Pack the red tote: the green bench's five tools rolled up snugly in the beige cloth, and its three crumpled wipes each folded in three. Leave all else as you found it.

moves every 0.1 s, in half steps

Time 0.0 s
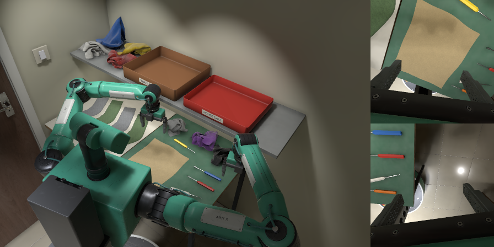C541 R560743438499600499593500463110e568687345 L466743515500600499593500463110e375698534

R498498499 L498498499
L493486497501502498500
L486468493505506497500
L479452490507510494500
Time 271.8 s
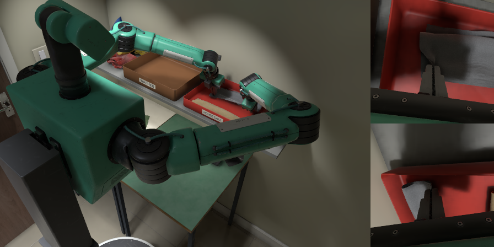C541 R583699504530586540447550431002e577622392 L540700537521594527579500439002e438626527

R498498499500500498510 L494498499500500500512
R498496499498500500518 L490498502500500500528
R495496497495500503500 L489496505
R491496496491500506500 L490496502
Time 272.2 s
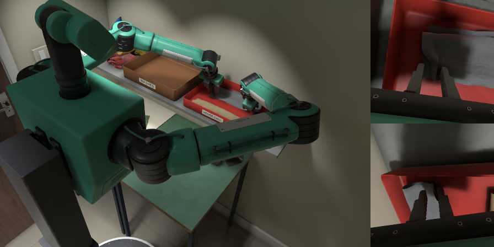C541 R583699503529588538447548430020e577622393 L539700538521594527579500439030e437625528

R488498493488500509500 L494494499
R487500489484500512500 L493488497
R487502487481500515500 L492478494
R486502485481500515500 L490470492
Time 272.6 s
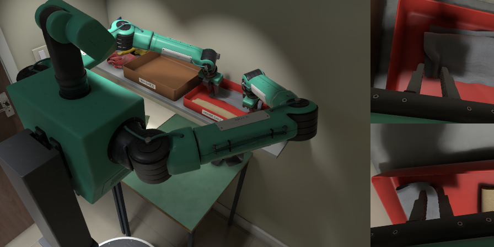C541 R581699501521594528443535426020e576621395 L539698538521594527579500439030e436624528

R484500485483500514500 L489466488
R482498484482500512500 L487462487499500502500
R483498481486500510500 L486462485497500503500e500482498
R483498481491500506500 L486464485495500503500e499478496
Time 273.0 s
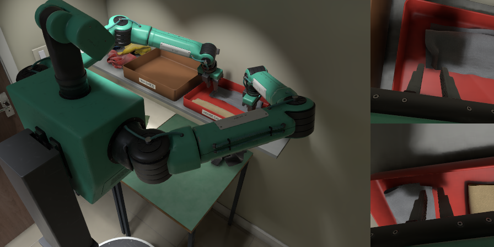C541 R578699498512598516441520422020e575621398 L537691535520595526579500439030e434619529

R485494481 L487464487e500484498
R486488483500500502500 L487466487497500503500e498488499
R487476489505500505500 L489468488497500503500
R490464494511500510500 L489472490495500503500
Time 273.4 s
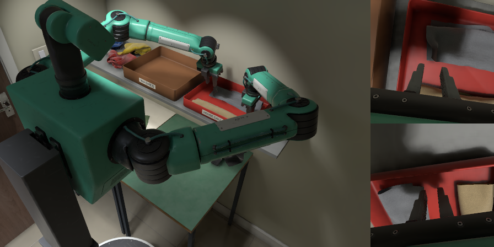C541 R576697494509598516440518422020e576620394 L535684532518596523579500439030e433614528

R493452496515500513500 L490472492495500503500
R491446496518500516500e507496461 L489468490495500503500
R489438496521502518500e507496459 L487464489495500505500
R490434494521502520500e506500457 L487462489493500506500
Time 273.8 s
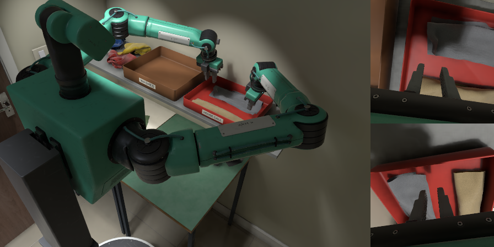C541 R575686494498596529437521425020e578619385 L533677530515597519579500439030e432611528

R490436494521500518500 L487462489493500504500
R491442496520500516500 L489464488495500503500
R491450498518500514500 L489470490497500503500
R493460496513500513500 L490478494497500503500
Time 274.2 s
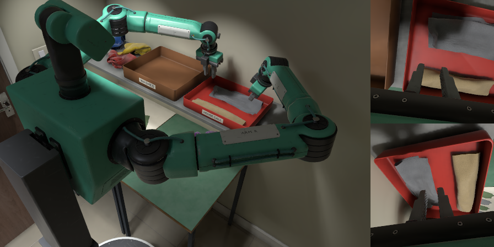C541 R573673493486589543434524429020e579620375 L531670528512598515579500439030e431608528

R493476497 L493486497
R494490501502500501500
hold
hold
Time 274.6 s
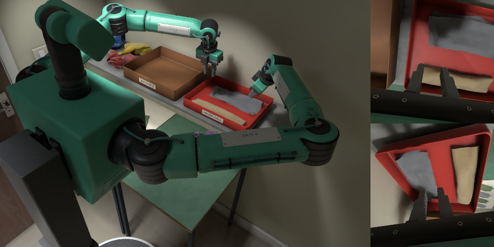C541 R573670493483587546433524430020e579620374 L531668528511598514579500439030e431608528

R479494489506504507500 L479494489503500497503
R462488480511508514503 L463488476507500494506
R452482472514510515500 L451484466509500494500
R448480471516512517500 L446484463510500491504
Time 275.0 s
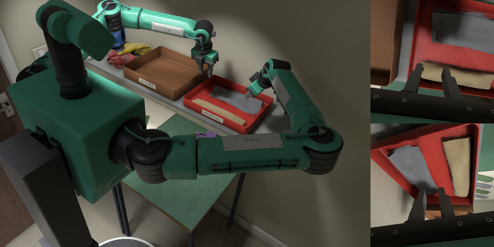C541 R567669489479583552428523435023e579622366 L525667524514597518579500439036e425604530

R444480470519512520500e498512447 L444484464512500491500
R439480469522512524500e495512444 L442484462512500491505
R439480467522514524500 L437482459512500491500
R438478465522514524504 L435482458512500491505
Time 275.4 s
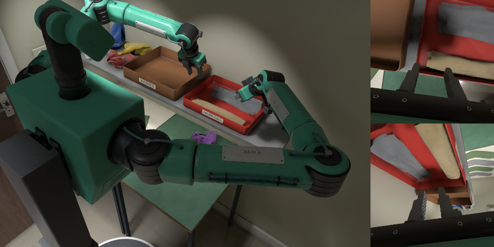C541 R555665483473569567418519446023e578625352 L513663515521594528579500439045e414598533

R434476464522514526500 L433480458512500491500
R434476464522514526500 L433480458514500490504e461468499
R437478468522514524500 L435482458512500491500e466468496
R441480469522512522500 L439482461512500491503
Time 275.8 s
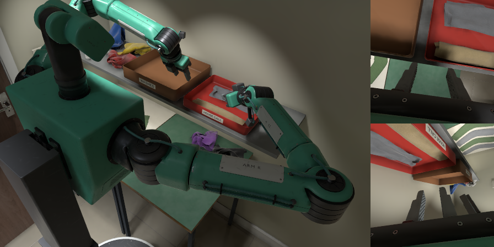C541 R541660475470551580410511459027e575629339 L499659506528588537579500439054e405591533

R446480470519512520500 L444482464510500491500
R450482473517512519503 L449484467510500491503
R455484476516510517500 L452486470509500494500
R462486478514508515500 L459488475507500494500
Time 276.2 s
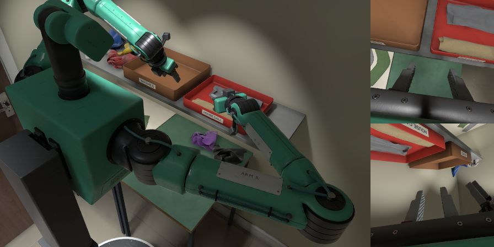C541 R531656469471535589405503468030e572631330 L488655499534583544579500439060e399586531

R474492488 L476494485505500497500
L491498496
R497498503500500500500
hold
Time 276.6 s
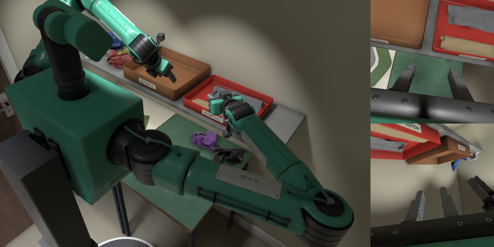C541 R528655467472531591405500470030e571632328 L485655497535581546579500439060e399585531

R496498499 L496498499
hold
hold
hold
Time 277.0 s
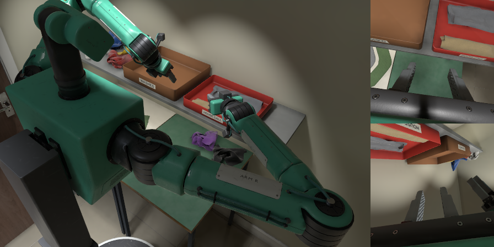C541 R528655467471531591405500470030e571632328 L485655496535582546579500439060e399585531

R496500499 L498498499
hold
hold
hold
hold
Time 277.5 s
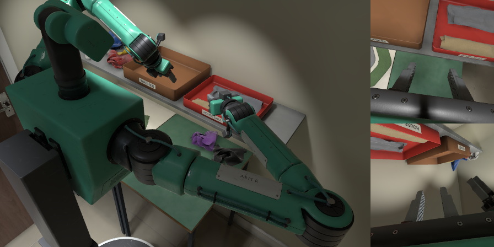C541 R528655467471531591405500470030e571632328 L485655496535582546579500439060e399585531

R496502499 L496502499
R496508501e501506504 L496508499e500508500
R496514501e501514504 L496516499e498516499
R496520501e501524504 L496522501e498524500
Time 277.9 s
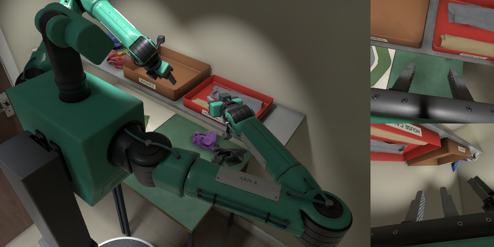C541 R528658467472531591405500470030e571633328 L485658496535582546579500439060e399587531

R496526499e501530504 L496528501e499532502
R496534499e500536502 L496534499e500538502
R496540499e501540504 L496540499e500542502
R496546499e501542504 L496544499e502546501
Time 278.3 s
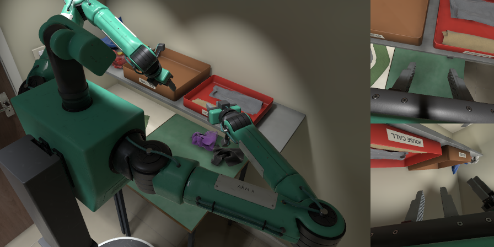C541 R528666467471531591405500470030e571641328 L485666496535582546579500439060e399594531

R496550501e501544504 L496550499e505550503
R496544501e501542504 L498546499e502546501
R496542501e501542504 L498544500e500546502
R496540499e501544504 L496540499e499546502
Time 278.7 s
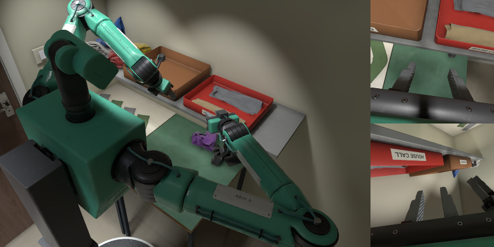C541 R528677467471531591405500470030e571651328 L485677496535582546579500439060e400604531

R496542499e501544504 L496540499e500546502
R496542499e501542504 L496542499e500544502
R496538499e501540504 L496540499e500542500
R496538501e501542504 L496538499e498542500
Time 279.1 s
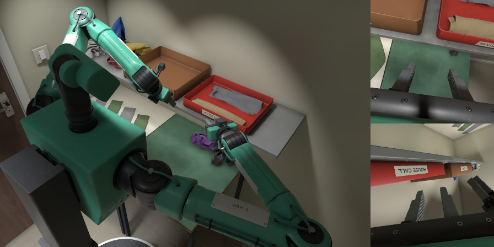C541 R528686467471531591405500470030e571660328 L485686496535582546579500439060e399614531

R496540499e501542504 L498540500e500544502
R496540499e501540504 L498540500e500544502
R496540501e501542504 L496540499e500544502
R496538501e501542504 L496538499e500544502
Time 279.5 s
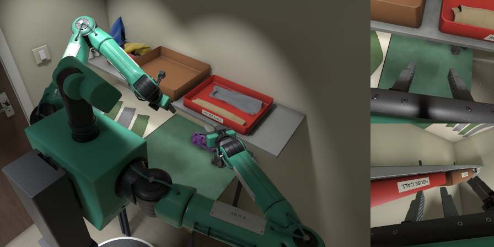C541 R528695467471531591405500470030e571670328 L485695496535582546579500439060e399623531

R496538499e500540502 L496538499e500542500
R496540499e500540502 L498540499e500544500
R496540499e501542504 L498540499e500544500
R498540500e501544504 L496542501e500544502
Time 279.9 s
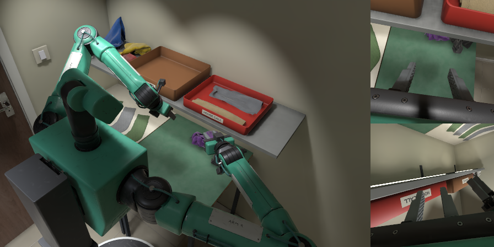C541 R528704467471531591405500470030e571679328 L485704496535582546579500439060e399632531

R498540500e501540504 L496540501e500542502
R496538499e501538504 L496538499e500542502
R496536499e501540504 L498536499e500542500
R496538499e501542504 L498540499e500544500
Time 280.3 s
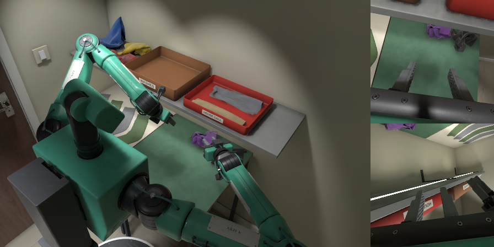C541 R528713467471531591405500470030e571688328 L485713496535582546579500439060e399641531

R496542501e501544504 L498542499e500546502
R496542501e501544504 L496542501e500546502
R498538500e500540502 L496538501e498542500
R498540499e500542502 L496540499e500544500
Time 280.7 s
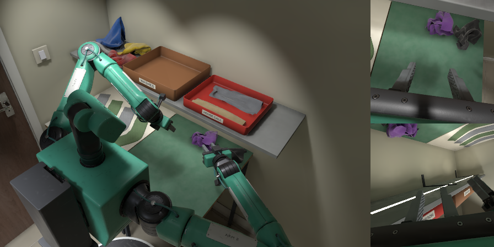C541 R528723467471531591405500470030e571697328 L485723496535582546579500439060e399651531

R496540499e500544502 L498542499e500546502
R496542499e501544504 L498544499e500546502
R496542501e501542504 L498542500e500544502
R496538501e501540504 L496538501e500542500
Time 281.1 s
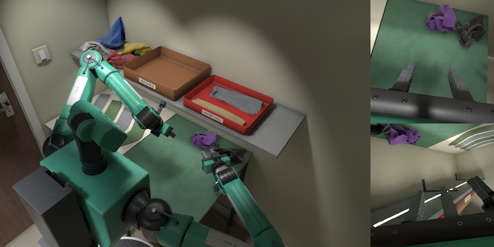C541 R528733467471531591405500470030e571707328 L485732496535582546579500439060e399660531

R498538499e500540502 L496538499e500542502
R498538499e500540502 L498538499e500542502
R496538501e501540504 L498538499e500542500
R496538501e501542504 L498538500e498544500
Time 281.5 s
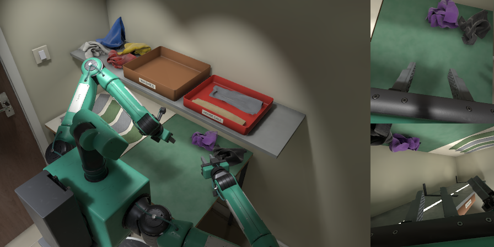C541 R528741467471531591405500470030e571716328 L485741496535582546579500439060e399669531

R496538499e500542502 L496538501e498544500
R498534499e500540502 L496534501e498540500
R498526500e500536502 L498526499e498534499
R498520500e501526504 L498520499e498526500
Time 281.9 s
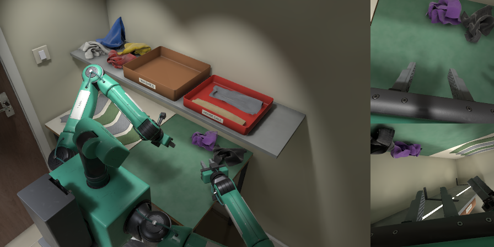C541 R528748467472531591405500470030e571724328 L485748496535582546579500439060e399677531

R496512499e501516504 L498514499e500518502
R496506499
hold
L498500500
hold
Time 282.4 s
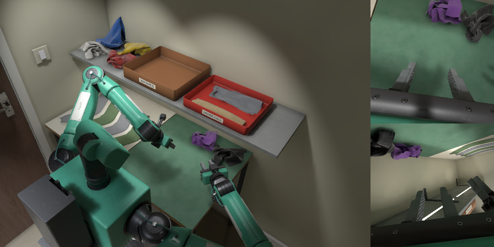C541 R528750467472531591405500470030e571726328 L485750496535582546579500439060e399679531

hold
hold
R494502508498504500500 L485498506492496500500
R490506517496508501500 L474498512484494500497
R487506522496508499500 L469498518481492498500
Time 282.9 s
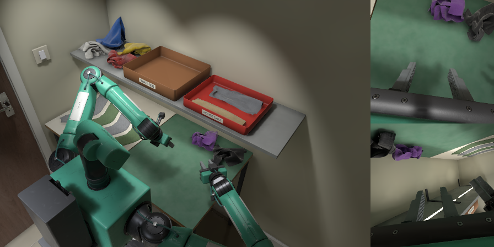C541 R527751468474532591404499473030e572727331 L483749498534584542581497441060e394681533

R489506523496510499500 L469496518481492498500
R489506523496512499500 L469494516479490499500
R489506523496512499500 L467496516477490499497
R488508526494512499500 L465496516475490500500
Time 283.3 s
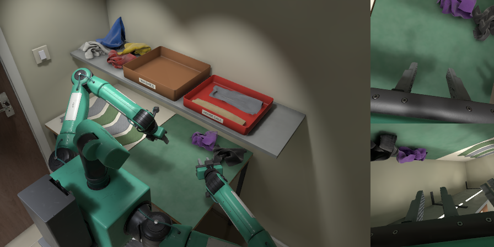C541 R525752474482536592402499481030e575729339 L476749502532590530585487448054e382686536

R486508526494514499500e517504554 L463494519475490498500
R486508528494514499500 L463494519473488498500
R485510530494514499500 L463496517473488498496e437528504
R487512532494514499500 L465496516473488498500e439526502
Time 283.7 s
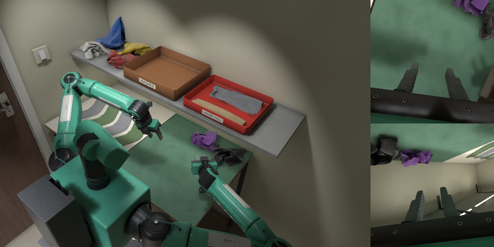C541 R523754480491540591400499491030e578730352 L469748506532594514588476460050e367693538

R487512532494514499500 L463494517471488501497
R485510532492516500500 L463494517469488499500
R485512534492516500500 L465494516469488499500
R486514536491516498500 L464494515469488499500
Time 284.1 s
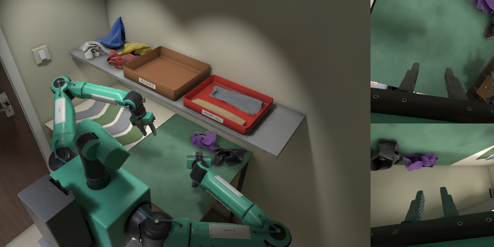C541 R520757488501546589400499502030e580732368 L461747510532595495591468474047e354700538

R486514536491516498500 L468494514469486499495
R484514535494516499500 L468496512469486499500
R486514536494518501500e492502578 L469496509467486498500
R486514538494518501500 L471494509467486498500
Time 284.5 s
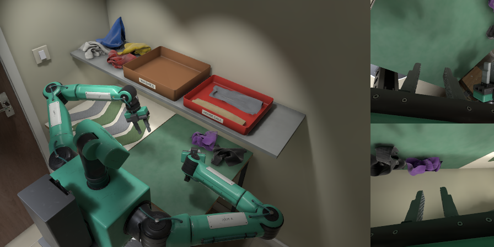C541 R517761496513551585401499515030e578733386 L454746513535591476593463493042e343708536

R485514541494516501500 L473494508467486500497e460520489
R484514539495516503500 L475494506467486500500
R486514538497516503500 L476496504467486500500
R486516538496516501500 L476496504467486500500
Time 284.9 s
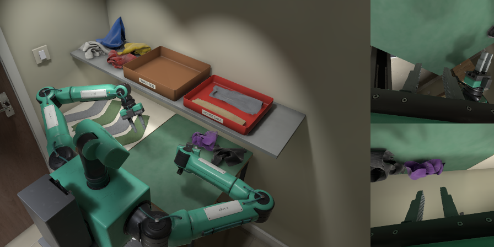C541 R514764505522554581404498527030e574735402 L448745515539582458592463513039e335713533

R486516538494516501500 L478496503467486498500
R486516538495516503500 L478496503467486498500
R488516538495516503500 L478494503469488499496
R488516538497516503500 L482494502469488499500
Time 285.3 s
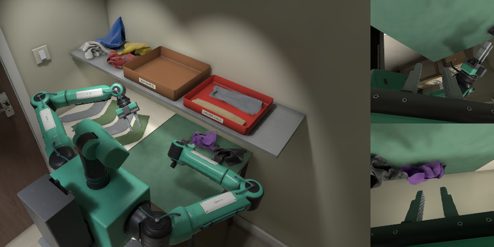C541 R511768514531558575408498539030e568737416 L443744516545569443589467531035e328718530

R488514538497516503500e468504555 L484494502469486499500
R488514538496514501500e469502550 L484496502471488499500
R490514535496514501500e466502549 L484496502471488499500
R490516535497514503500e467508545 L488496503471488499500
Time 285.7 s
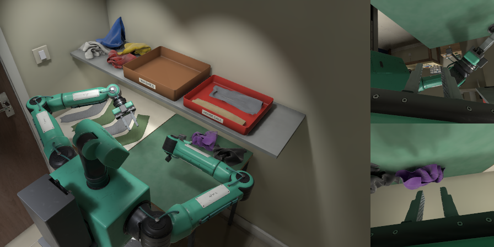C541 R508772523538561569413499549030e561738427 L440744517552554434585476547035e322722527

R490514535497514503500 L488494503473488498497
R491514533497512503500 L490496500475490500500
R491512531496512501500 L490496500475490500500
R492512529496512501500 L492498500475490500500
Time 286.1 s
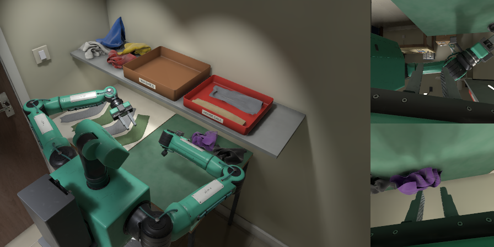C541 R506776531544564563418499558030e554740436 L437743518558540429580486558032e318725524

R490512529497510503500 L494498499477490499500
R492512527497510503500 L496496499479490499500
R493510524498510500500 L496496499479492499497
R493510524498510500500 L496498499481492498497
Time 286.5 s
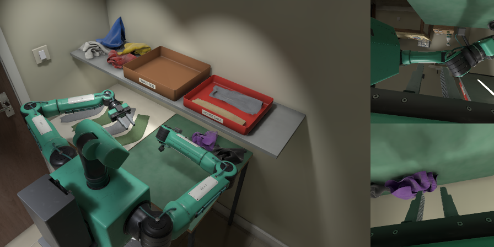C541 R505779538548566558423500564030e547741443 L436743519564527428576495565029e316727521

R493510522499508502500 L496498501484492500500
R496504511 L498498499490496500500
R500498500500502500500
hold
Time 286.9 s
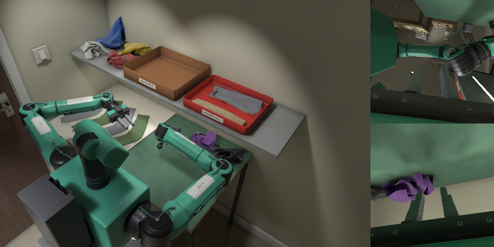C541 R504780541550567555426500567030e543742446 L435743519566521428573501568029e314727520

hold
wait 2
R501498498 L503498497
R506498499 L505498497
hold
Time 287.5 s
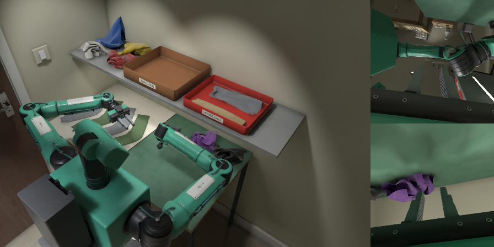C541 R504780541550567555426500567030e543742446 L436743519566521428574501568029e315727521

hold
hold
R505504503500500500497
R509512510
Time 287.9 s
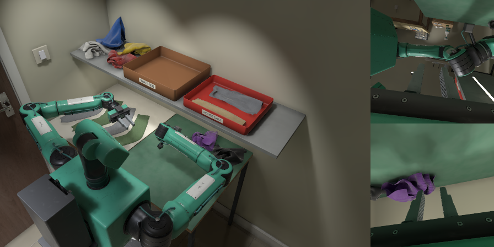C541 R505781542550567555426500568027e543742446 L436743519566521428574501568029e315727521

R512518516501500498500
R513520520503500497496
R515520521
R515522521502498500500
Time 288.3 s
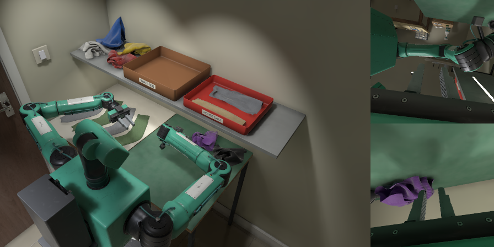C541 R507785546551566556426500568023e542744446 L436743519566521428574501568029e315727521

R517522519
R516520517502500500497
R512516516
R510512514501500498500
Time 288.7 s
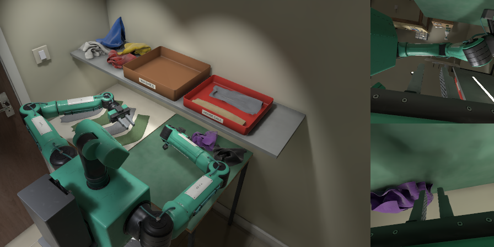C541 R511790551551565556426500567020e541747447 L436743519566521428574501568029e315727521

R506506507
hold
hold
hold
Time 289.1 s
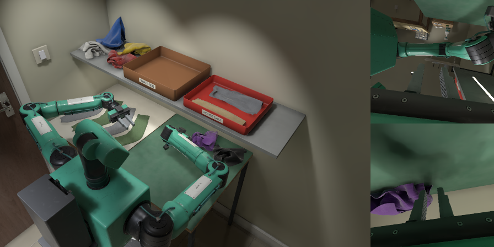C541 R511791552552564557426500567020e540747447 L436743519566521428574501568029e315727521

R502500501502500500500e495494505
R505504505e497486505
R508506508503500497500e497484505
R511506510503500497500e494488508
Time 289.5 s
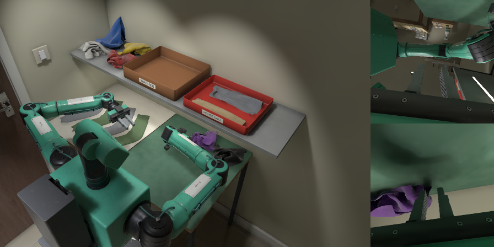C541 R513793554553562558426500567020e540745448 L436743519566521428574501568029e315727521

R509506510503500497500e495496503
R510508508
R510508506501500498500
R506504507503500497500
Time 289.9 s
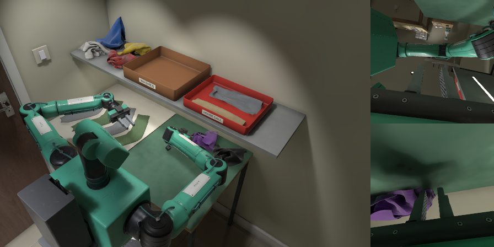C541 R515795556554561559426500567020e539744449 L436743519566521428574501568029e315727521

R503500503
hold
hold
R501498498500500500495
Re497496503
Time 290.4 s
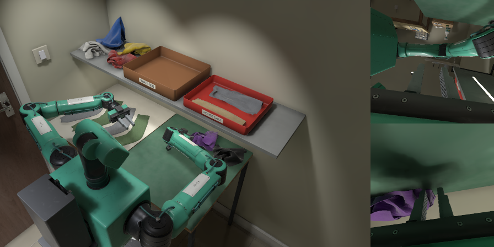C541 R515795557554560559426500567015e539745449 L436743519566521428574501568029e315727521

Re499488502
R499498496
hold
hold
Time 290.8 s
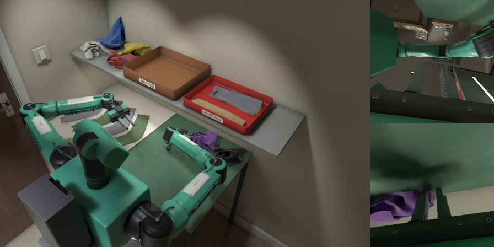C541 R515795557554560559426500567015e539743449 L436743519566521428574501568029e315727521

R501496498500500502495
hold
hold
hold
R500498498500500500497
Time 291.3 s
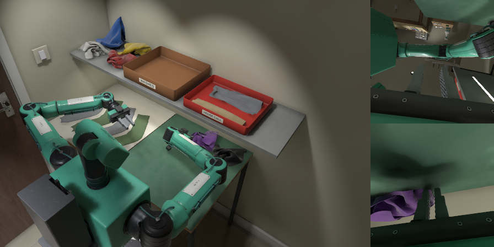C541 R515795557553560559426500567009e539743449 L436743519566521428574501568029e315727521

R501498498
R501498498500500500505
hold
R499498496502500500495
